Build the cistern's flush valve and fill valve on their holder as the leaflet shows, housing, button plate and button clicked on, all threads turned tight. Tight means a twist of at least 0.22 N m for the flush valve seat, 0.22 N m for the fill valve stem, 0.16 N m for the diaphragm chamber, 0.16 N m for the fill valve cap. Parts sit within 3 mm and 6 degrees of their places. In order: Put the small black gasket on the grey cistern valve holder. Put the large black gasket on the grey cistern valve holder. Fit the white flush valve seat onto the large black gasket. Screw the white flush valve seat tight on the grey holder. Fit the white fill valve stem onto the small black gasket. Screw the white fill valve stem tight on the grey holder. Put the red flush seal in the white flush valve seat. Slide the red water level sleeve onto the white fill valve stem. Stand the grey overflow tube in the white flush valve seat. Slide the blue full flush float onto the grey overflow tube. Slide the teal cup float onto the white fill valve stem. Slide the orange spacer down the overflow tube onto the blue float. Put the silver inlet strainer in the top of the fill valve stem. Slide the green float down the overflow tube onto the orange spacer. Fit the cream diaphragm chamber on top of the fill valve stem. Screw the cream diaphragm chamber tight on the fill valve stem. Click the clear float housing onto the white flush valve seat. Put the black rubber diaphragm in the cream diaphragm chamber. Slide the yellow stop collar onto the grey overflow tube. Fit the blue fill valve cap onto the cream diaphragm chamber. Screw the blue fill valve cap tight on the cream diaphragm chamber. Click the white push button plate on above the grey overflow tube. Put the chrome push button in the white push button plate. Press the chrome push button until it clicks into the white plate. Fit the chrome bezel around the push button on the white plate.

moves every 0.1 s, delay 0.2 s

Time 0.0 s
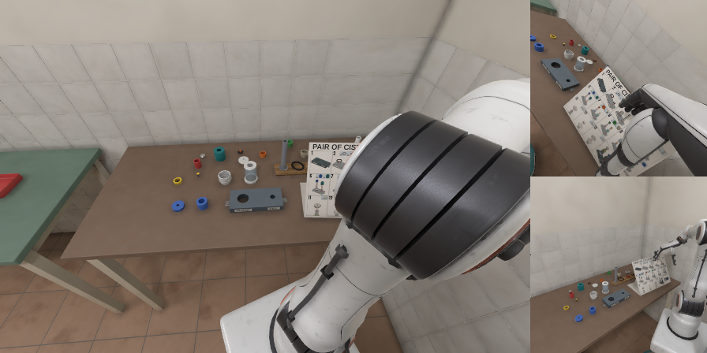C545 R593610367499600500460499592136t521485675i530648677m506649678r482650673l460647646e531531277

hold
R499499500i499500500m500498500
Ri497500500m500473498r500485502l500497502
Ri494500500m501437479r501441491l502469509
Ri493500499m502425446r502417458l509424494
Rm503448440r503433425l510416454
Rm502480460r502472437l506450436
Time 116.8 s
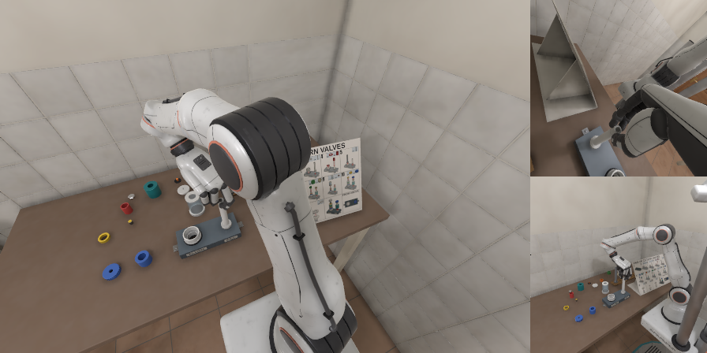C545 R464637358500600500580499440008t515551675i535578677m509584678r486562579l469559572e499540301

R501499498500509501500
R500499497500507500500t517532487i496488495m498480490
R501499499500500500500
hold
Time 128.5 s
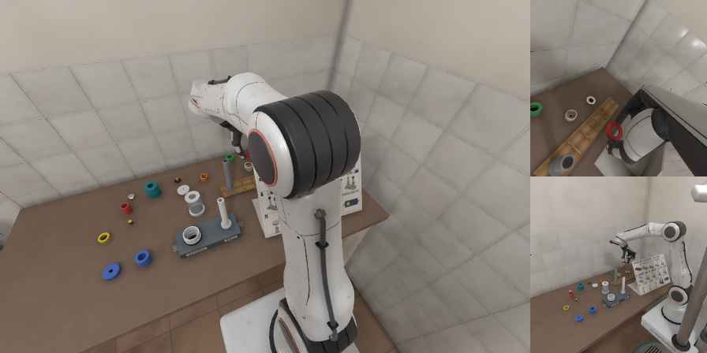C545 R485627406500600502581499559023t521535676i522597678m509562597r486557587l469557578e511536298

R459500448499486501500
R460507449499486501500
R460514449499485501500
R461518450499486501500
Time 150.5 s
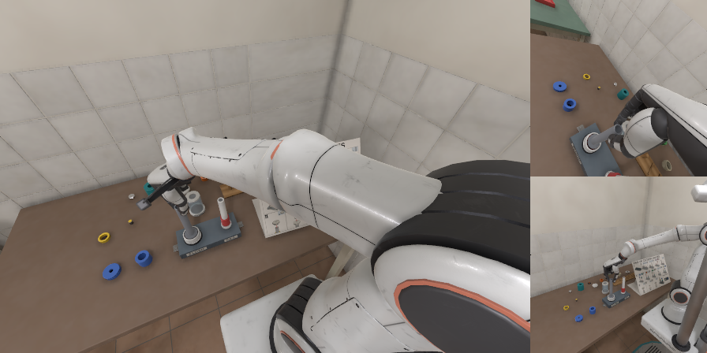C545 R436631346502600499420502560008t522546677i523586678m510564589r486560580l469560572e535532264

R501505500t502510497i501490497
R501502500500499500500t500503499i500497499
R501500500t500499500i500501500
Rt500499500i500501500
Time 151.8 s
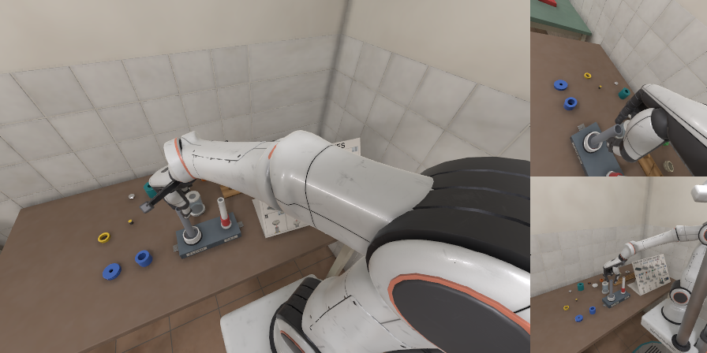C545 R436633346503600499420503559019t522538677i522595678m509562600r486557589l470557581e534532264

R484484494494487504500t500489500i500510500l500500502
R475495491492483505500l500500502
R468502488490480505500m499500502
R461512485488477505500t500499500
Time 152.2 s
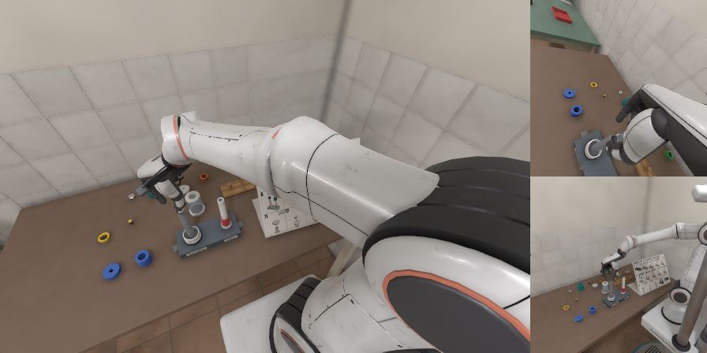C545 R431623343499600494412502547032t521529677i522603678m509562604r486557593l469556584e534532265

R457521483486475506500m500500501
R458529484486476505500
R461534485486478504500
R465543486487480502500
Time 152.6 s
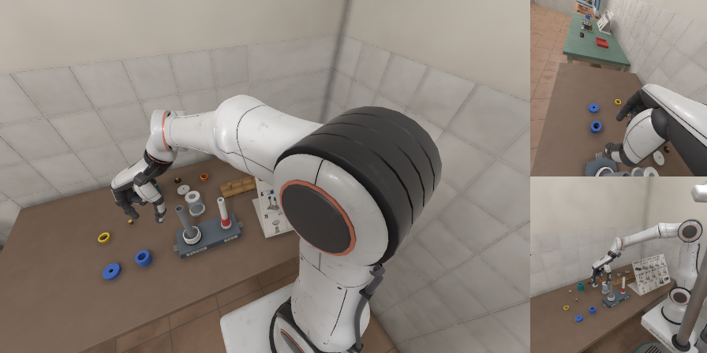C545 R414629335499597477401502514035t522527677i522605678m509562605r486557593l469556585e519532280

R471550488489483502500
R479553490491487502500
R488551493494491501500
R495542496497495501500
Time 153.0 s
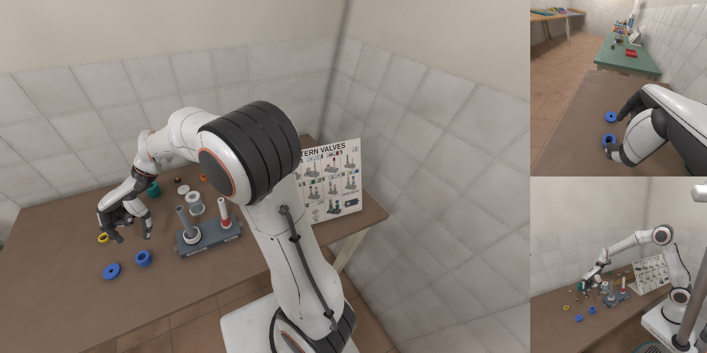C545 R400648329507592462401501484035t522527677i522606678m509562605r486557593l469556585e497540300

R499531498498498501500
R501518499
R502508500
hold
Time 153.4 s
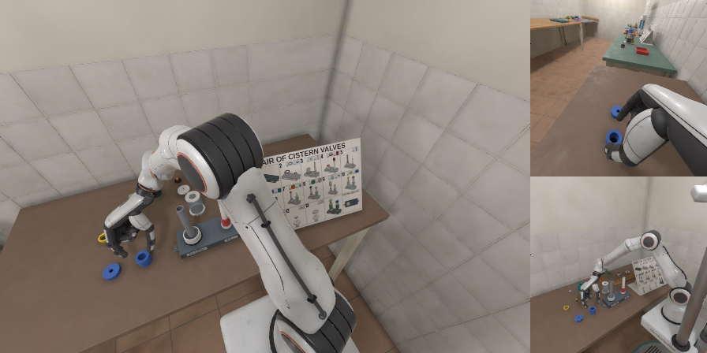C545 R398664327510590458403500476035t521527677i522606678m509562605r486557593l469556585e486550309

hold
hold
hold
R500507500
R500515500501501501500
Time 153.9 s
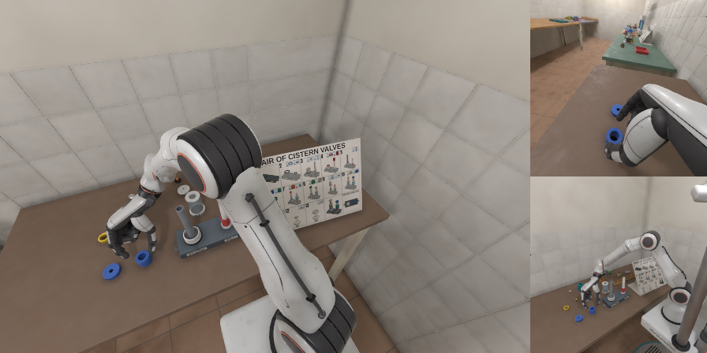C545 R398665328510590458403500477035t521527677i522606678m509562605r486557593l469556585e485551310

R501518499
R502515499t500503500i500496500
R502511499t500505500i500494500
R502507499t500505500i500494500
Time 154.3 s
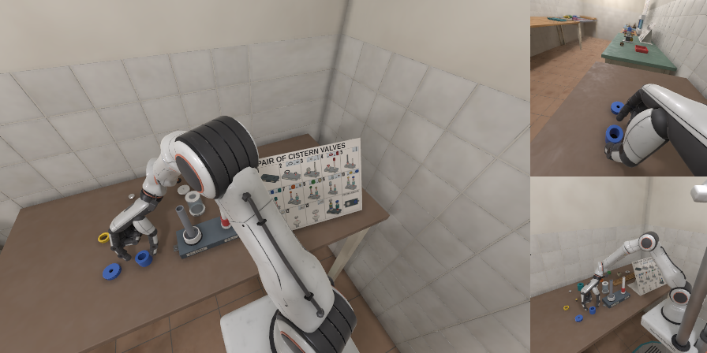C545 R397671328509591458402499478035t521527677i522606678m509562605r486557593l469556585e483552311

R501503499t500504500i500493499
Rt500504500i500493499
R501499500t499504500
Rt499500500i500501500
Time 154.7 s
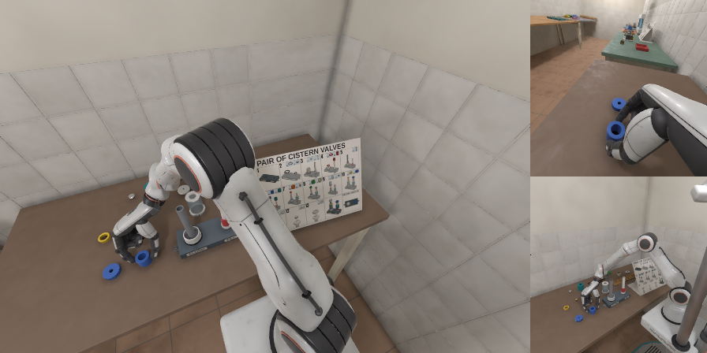C545 R397675328509591458402499478026t522533677i522598678m509562605r486557593l469556585e482554313

Rt500503499i500498499m500500499l501500499
Rt501507498i500493498m500500496r500500496l501501496
Rt501509498i501491498m500499495
Rm500500495r500500496l501501496
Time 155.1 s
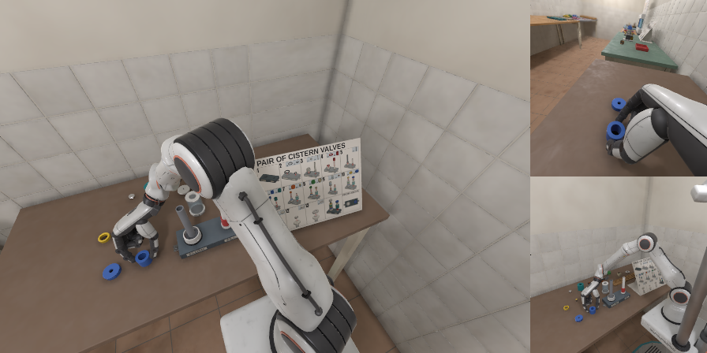C545 R397675328509591459402499478024t521534677i522596678m509562605r486557593l470556585e482554313

Rm500500495r500500496l501501497
R502498499m500500496r500500496l501501497
Rm500500496r500501496l500501497
Rm500500496r500501496l500500497
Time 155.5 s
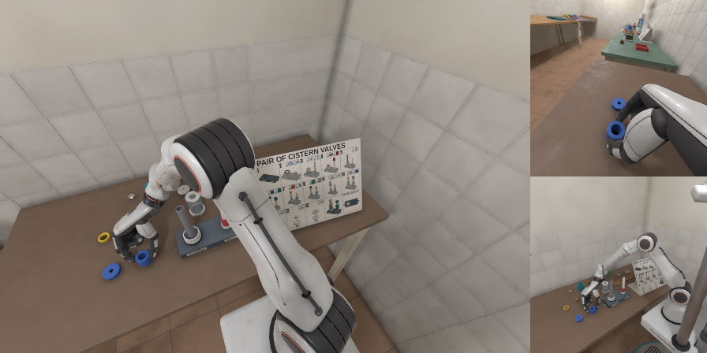C545 R397675328509591459402499478022t521535676i522595677m509562598r486557588l470557579e482554313

Rm500500496r500501496l500501497
Rm500500496r499501496l500501497
R501490499
R501474500m500502498r499502498l500501498
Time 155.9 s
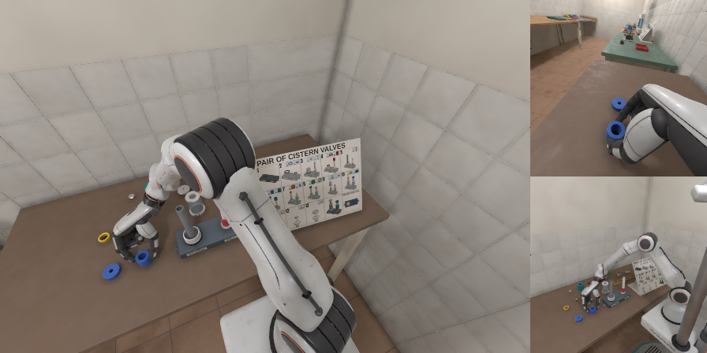C545 R398674328509591459402499478022t521535676i522595677m509562593r486558583l470558575e482553312

R503455501500501500500
R507442503500502500500
R514436505500504500500
R520435509500505500500
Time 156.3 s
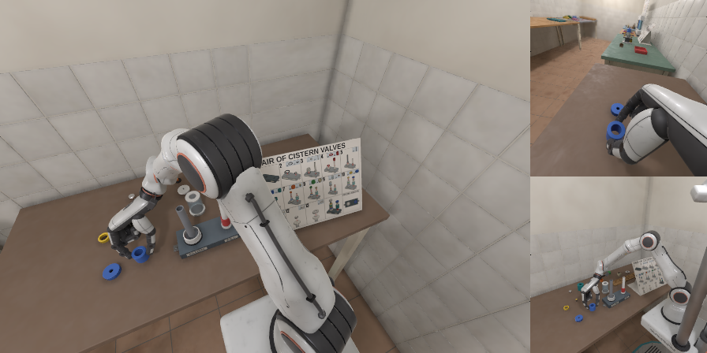C545 R398664328508591459402499479022t521536676i522595677m509563590r486560580l469560573e486549309

R528438512499506499500
R535443515499507499500
R541449518499509499500
R547454521499510499500
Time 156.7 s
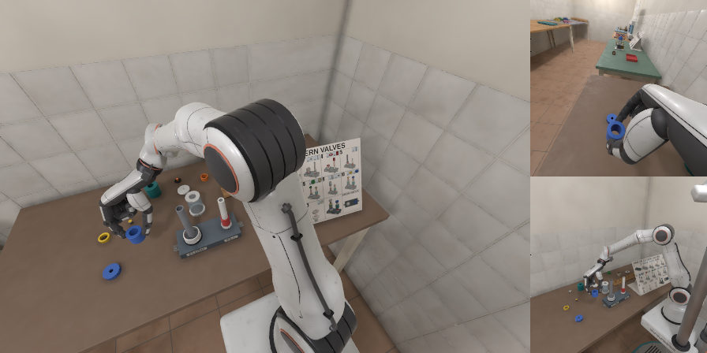C545 R406638332504591459401499486022t521536676i522595677m509564590r485560580l469560572e500539300

R551465522499511499500
R551477523499511499500
R542494518499509498500
R525511510499505498500
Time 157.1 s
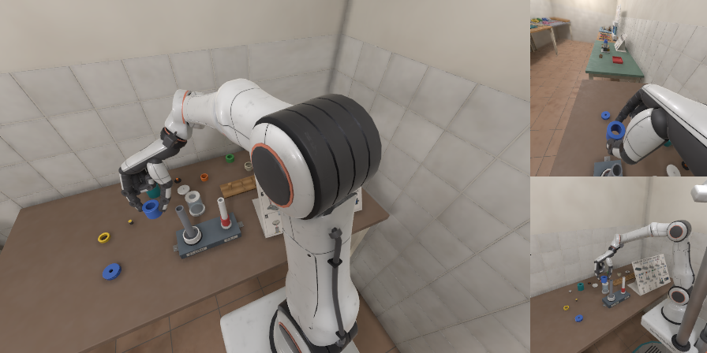C545 R424618340497591459400498502022t521536676i522595677m509564590r485560580l469560572e514533289

R511516504500502499500
R504510501
hold
hold
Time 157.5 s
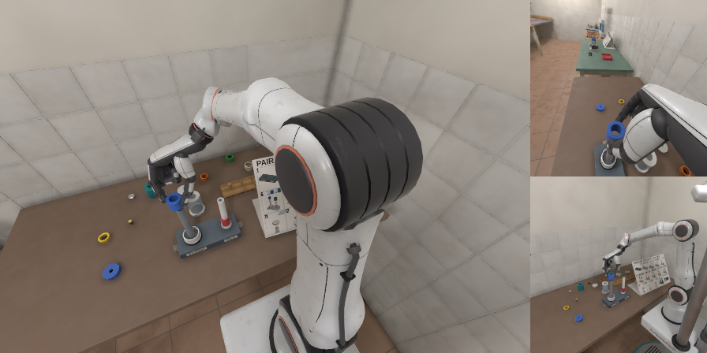C545 R435620346493591458401498512022t521536676i522595677m509564590r485560580l469560572e518532286

R501499500500500499500
hold
hold
R501501499
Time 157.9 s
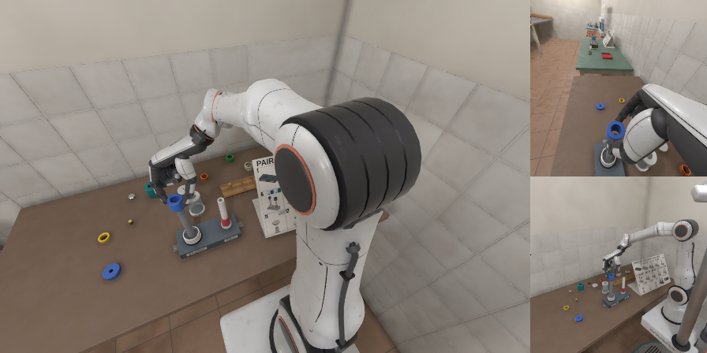C545 R436621346494591458401499512022t521536676i522595677m509564590r486560580l469560572e518533287

R502503500
R502505500
R502505500
R501505500
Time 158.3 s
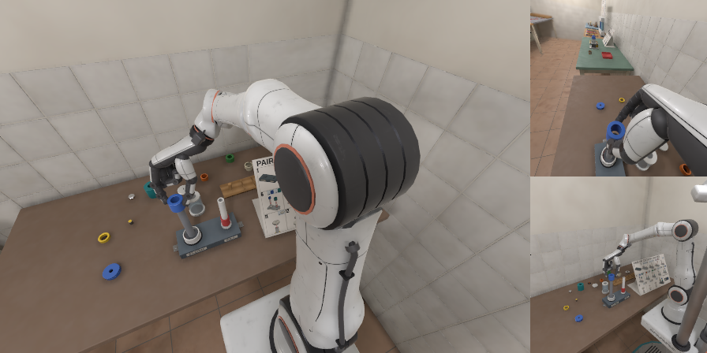C545 R436621346494591458401499512022t521536676i522595677m509564590r485560580l469560572e518533287

R501505500
R501505499
R501505499
R501504500
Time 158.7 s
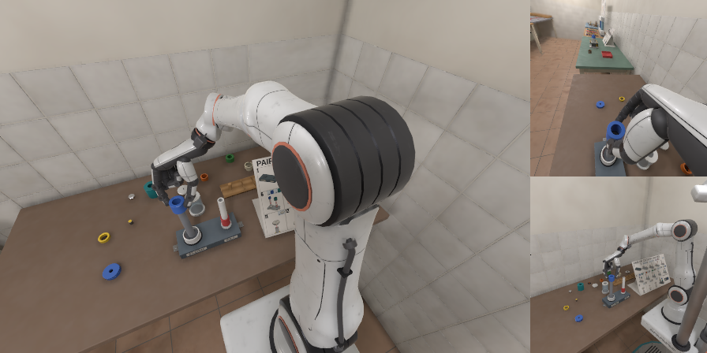C545 R436624346494591458401499512022t521536676i522595677m509564590r485560580l469560572e518533288

R501504500
hold
R501500499
hold
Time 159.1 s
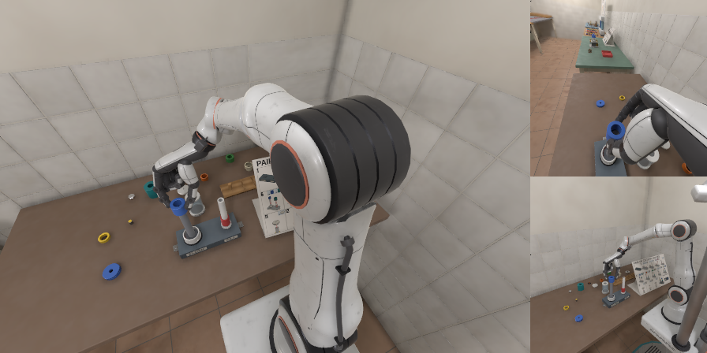C545 R436626346494591458401499512022t521536676i522595677m509564590r485560580l469560572e517533289

hold
R501513499
R501527499t502508499m500500499r500501499
R501538500
